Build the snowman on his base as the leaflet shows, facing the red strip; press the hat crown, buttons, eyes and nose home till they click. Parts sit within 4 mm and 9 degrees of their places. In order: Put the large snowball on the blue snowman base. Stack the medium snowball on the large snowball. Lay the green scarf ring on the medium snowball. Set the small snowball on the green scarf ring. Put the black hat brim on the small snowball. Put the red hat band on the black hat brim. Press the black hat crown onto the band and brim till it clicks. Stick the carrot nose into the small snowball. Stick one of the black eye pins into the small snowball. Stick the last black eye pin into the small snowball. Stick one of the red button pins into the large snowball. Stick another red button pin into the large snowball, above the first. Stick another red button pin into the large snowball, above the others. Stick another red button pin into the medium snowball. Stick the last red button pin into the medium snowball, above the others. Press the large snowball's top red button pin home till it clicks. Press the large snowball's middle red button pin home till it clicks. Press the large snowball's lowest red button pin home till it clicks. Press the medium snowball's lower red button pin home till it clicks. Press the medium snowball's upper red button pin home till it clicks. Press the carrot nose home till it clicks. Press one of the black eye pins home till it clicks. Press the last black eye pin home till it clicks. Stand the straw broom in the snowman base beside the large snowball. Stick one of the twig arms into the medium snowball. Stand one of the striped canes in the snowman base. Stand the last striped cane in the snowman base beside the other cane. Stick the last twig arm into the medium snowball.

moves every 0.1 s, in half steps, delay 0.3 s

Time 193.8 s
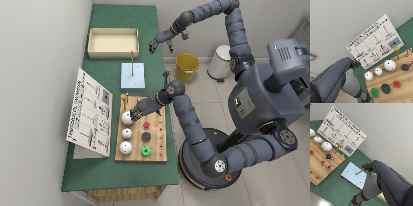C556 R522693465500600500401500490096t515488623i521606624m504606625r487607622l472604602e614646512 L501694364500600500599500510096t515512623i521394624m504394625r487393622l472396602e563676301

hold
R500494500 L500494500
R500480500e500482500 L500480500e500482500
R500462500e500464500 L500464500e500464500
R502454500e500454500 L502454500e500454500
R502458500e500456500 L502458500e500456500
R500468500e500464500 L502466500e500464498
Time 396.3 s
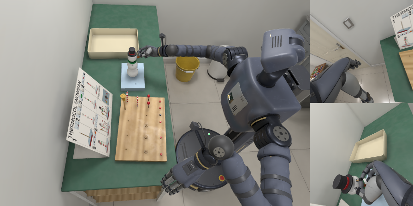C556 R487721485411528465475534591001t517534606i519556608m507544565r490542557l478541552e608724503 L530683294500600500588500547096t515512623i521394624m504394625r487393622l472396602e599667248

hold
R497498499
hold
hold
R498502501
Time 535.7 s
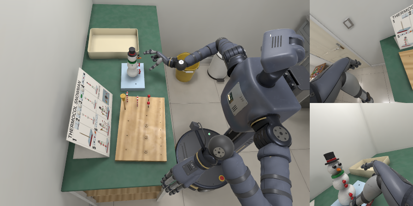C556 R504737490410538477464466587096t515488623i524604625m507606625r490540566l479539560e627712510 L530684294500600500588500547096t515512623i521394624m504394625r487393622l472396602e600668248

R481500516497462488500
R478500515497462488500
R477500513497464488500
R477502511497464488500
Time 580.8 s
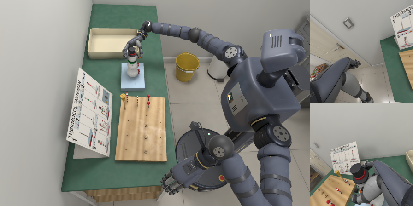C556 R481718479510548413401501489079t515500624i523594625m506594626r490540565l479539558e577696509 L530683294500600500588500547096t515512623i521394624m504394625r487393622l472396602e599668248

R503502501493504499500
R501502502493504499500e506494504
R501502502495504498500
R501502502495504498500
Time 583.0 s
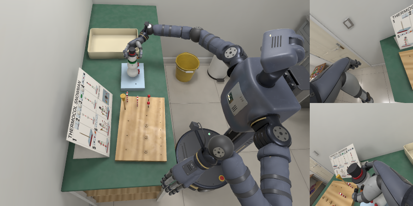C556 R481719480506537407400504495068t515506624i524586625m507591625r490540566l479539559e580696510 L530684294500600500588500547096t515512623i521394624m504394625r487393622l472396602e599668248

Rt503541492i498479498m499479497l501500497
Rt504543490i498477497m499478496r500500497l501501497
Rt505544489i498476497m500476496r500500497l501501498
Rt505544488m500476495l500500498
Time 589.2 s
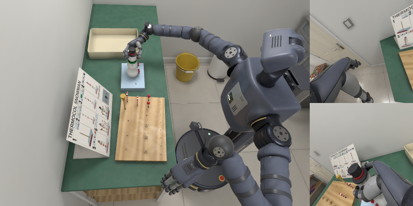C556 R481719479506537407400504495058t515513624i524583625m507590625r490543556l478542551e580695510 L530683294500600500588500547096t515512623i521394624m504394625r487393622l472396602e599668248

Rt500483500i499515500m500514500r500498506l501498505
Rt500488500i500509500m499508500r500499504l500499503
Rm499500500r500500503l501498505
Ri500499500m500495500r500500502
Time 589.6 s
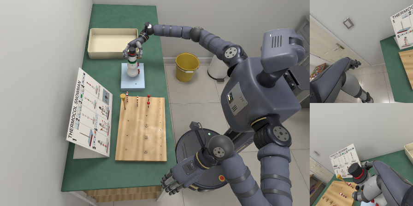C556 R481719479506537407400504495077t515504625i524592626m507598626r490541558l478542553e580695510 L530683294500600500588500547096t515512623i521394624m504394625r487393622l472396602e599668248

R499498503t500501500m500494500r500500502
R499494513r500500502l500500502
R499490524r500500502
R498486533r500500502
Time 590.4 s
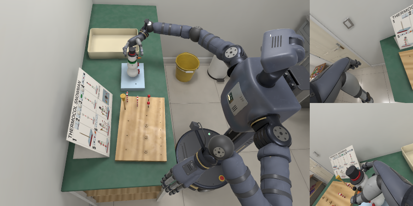C556 R481717484506537407400504495086t515497624i524597626m506597626r490540565l479539560e579695510 L530683294500600500588500547096t515512623i521394624m504394625r487393622l472396602e599668248

hold
R500500500
hold
hold
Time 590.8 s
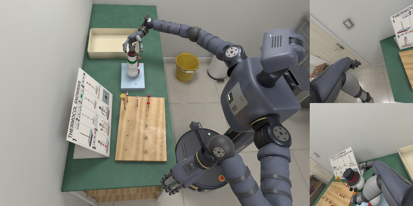C556 R481715489506537407400504495086t515497624i524597626m506597626r490540566l479539560e576694509 L530683294500600500588500547096t515512623i521394624m504394625r487393622l472396602e599668248

hold
R500486515t500508500i500492500m500492500
R497468531501498502500t500512500i500489500m500489500
R491442532507492508500t500511500i500489500m500489500
R486426514517486515500t500511500i500489500m500489500
R486426482522480517500t500504500i500499500m500498500
R486440449525478518500t500515499i500494500m500493499r500500498l500500498
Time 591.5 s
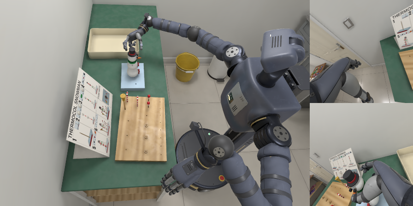C556 R480712493506537407400504495072t515504625i524590626m506590626r490540566l479539560e574693508 L530683294500600500588500547096t515512623i521394624m504394625r487393622l472396602e599668248

R489456434525480520500t500502500i500497500m500497500r499500500l501500500
R490468431523480521500t500510499i500492499m500492499r500500499l500500499
R492476432523480519500t500496500i500499500m500501500r500500501l500500501
R492482432523478519500i500501500m500501500
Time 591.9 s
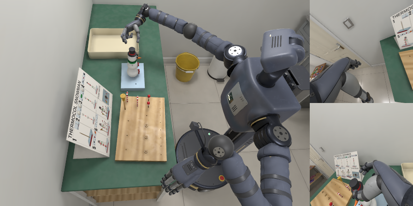C556 R478698490513551415402494482053t515514625i524583626m506582625r490540566l479539559e566685504 L530684294500600500588500547096t515512623i521394624m504394625r487393622l472396602e599668248

R492486432523478521500
R493488434523480521500m500501500
R496492435523480521500
R496494435523480519500
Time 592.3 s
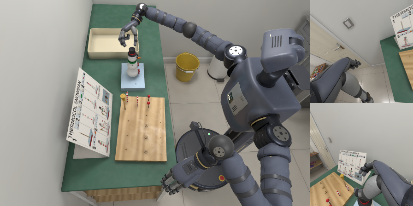C556 R476693476516567428408485465047t515517624i524578626m506579625r490540566l478539559e564683503 L530683294500600500588500547096t515512623i521394624m504394625r487393622l472396602e599668248

R496496435523480519500
R496498435523478521500
R496502437523478521500
R496504437523480519500
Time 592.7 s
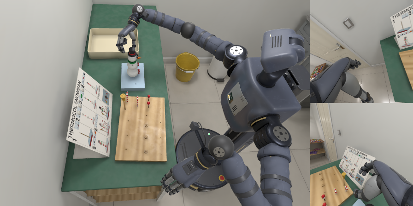C556 R475692463515581443417479448050t515515624i524579626m506579625r490540566l478539560e561682501 L530683294500600500588500547096t515512623i521394624m504394625r487393622l472396602e599668248

R496504437523480519500
R498508436523480521500
R497512434523480521500
R497516434523478519500
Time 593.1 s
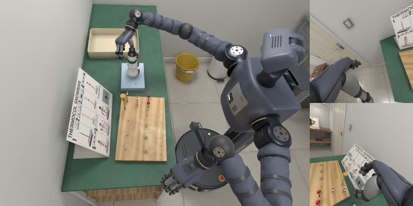C556 R473693450510591460430478432050t515515624i524579626m506580625r490540566l478539560e557681497 L530683294500600500588500547096t515512623i521394624m504394625r487393622l472396602e599668248

R497520434523478519500
R497526434523480521500
R499532434523480521500
R499538434525480520500
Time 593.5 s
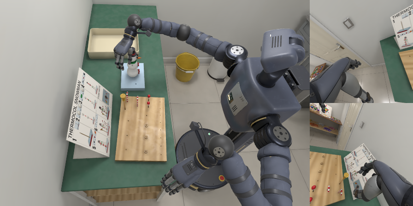C556 R472695436501597478444482419050t515515624i524579626m506580625r490540566l478539560e552681493 L530683294500600500588500547096t515512623i521394624m504394625r487393622l472396602e599668248

R499550434523480519500
R499562438523480519500
R500578451519484516500
R500584463513488512500
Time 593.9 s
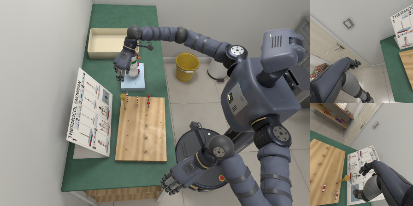C556 R471702423489599495460490409050t515515624i524579626m506580625r490540566l478539560e548681487 L530683294500600500588500547096t515512623i521394624m504394625r487393622l472396602e599668248

R500570478
R501548491501498502500
R500524500
R501508502
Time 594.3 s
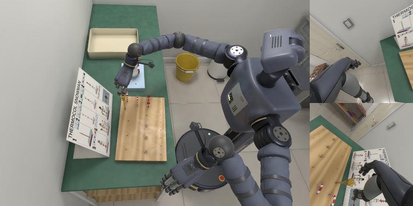C556 R471718412477597506472500404050t515515624i524579626m506580625r490540566l478539560e545687482 L530684294500600500588500547096t515512623i521394624m504394625r487393622l472396602e599668248

hold
hold
hold
R498514501
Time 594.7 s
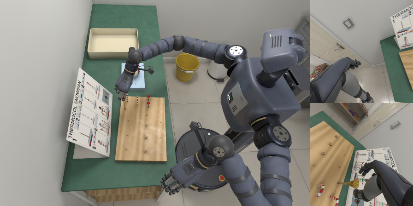C556 R471724411477597507473500404050t515515624i524579626m506580625r490540566l478539560e546689482 L530683294500600500588500547096t515512623i521394624m504394625r487393622l472396602e599668248

R497530503
R496540506
R494540507
R495536504
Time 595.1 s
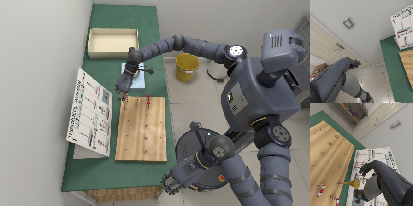C556 R471726411477597507473500404050t515515624i524579626m506580625r490540566l478539560e546690482 L530683294500600500588500547096t515512623i521394624m504394625r487393622l472396602e599668248

R498528501
R500522500
R500516500
R500508500
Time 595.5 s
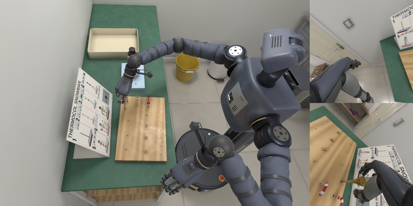C556 R469734412477597507472500404050t515515624i524579626m506580625r490540566l478539560e547693481 L530683294500600500588500547096t515512623i521394624m504394625r487393622l472396602e599668248

hold
hold
Rt500504500i500496500m500496500
Rt500505500i500495500m500495500
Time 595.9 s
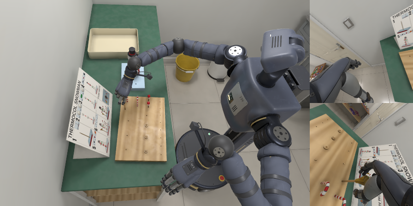C556 R469737412477597507472500404050t515515624i524579626m506580625r490540566l478539560e547695481 L530683294500600500588500547096t515512623i521394624m504394625r487393622l472396602e599668248

Rt500505500i500495500m500495500
Rt500504500i500495500m500495500
Rt500504500i500494500m500495500
Rt500504500i500495500m500495500
Rt500504500i500494500m500495500
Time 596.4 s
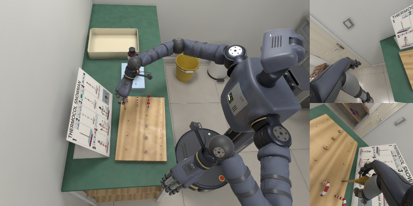C556 R470737412477597507472500404041t515519624i524575626m506575625r490540566l478539560e547695481 L530683294500600500588500547096t515512623i521394624m504394625r487393622l472396602e599668248

Rt500504500i500494500m500495500
Rt500504500i500494500m500495500
Rt499504500i500494500m500495500
Rt499504500i500494500m500495500
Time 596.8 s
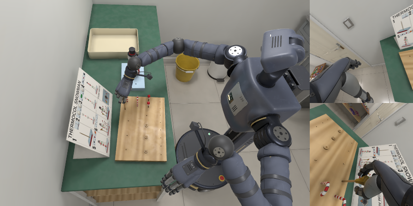C556 R470737412477597507472500404030t515524624i524568626m506569625r490540566l478539560e547695481 L530683294500600500588500547096t515512623i521394624m504394625r487393622l472396602e599668248

Rt500505500i500494500m500495500
Rt500505500m500495500
Rt500500499i500499499m500495500
Rt500505499i499496499m500499499
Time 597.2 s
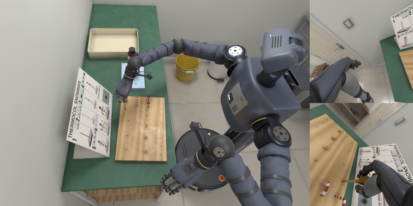C556 R469737412477597507472500404018t515528624i524561626m506562625r490540566l478539560e547695481 L530683294500600500588500547096t515512623i521394624m504394625r487393622l472396602e599668248

Rt501509497i499494498m500498498r500500498l501500498
Rt501510498m500498498r500500497
Rm500497498l501500497
Rr500500497
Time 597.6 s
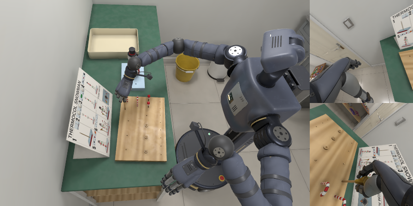C556 R470737412477597507472500404015t515529624i524559626m506559626r490540566l478539560e547695481 L530684294500600500588500547096t515512623i521394624m504394625r487393622l472396602e599668248

Rr500500497l501500498
Rm500496499r500500497l500500498
R501498502r500500497l500500498
R501490502t501509498i498494498l500500498
R500482500r500501497l500501498
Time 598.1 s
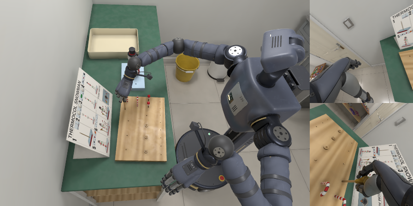C556 R470737412477597507472500404014t515531624i524558626m506560625r490540562l479539556e547695481 L530683294500600500588500547096t515512623i521394624m504394625r487393622l472396602e599668248

R500476500t501510497i498493497l500501498
R502476499t501511497m499495498l500501498
R500478500r500501499
R496482501i499493498l500501499
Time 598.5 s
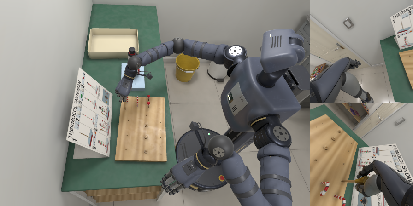C556 R469735412477597506472500404014t515531624i524559626m507560625r490540559l479540553e547694481 L530684294500600500588500547096t515512623i521394624m504394625r487393622l472396602e599668248

R486482508r499501499
R473478519r499501499
R470474544501502502500r499501499
R479472571500506500500
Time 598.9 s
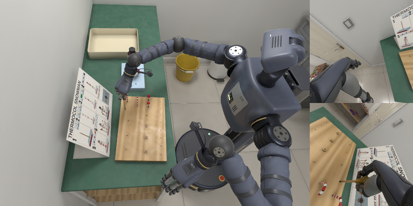C556 R469731412477597507472500404013t515531624i524558625m506559625r490541557l478541551e546692481 L530683294500600500588500547096t515512623i521394624m504394625r487393622l472396602e599668248

R495476590500508500500
R513482598500508500500
R526492597500508500500
R533496594500508500500
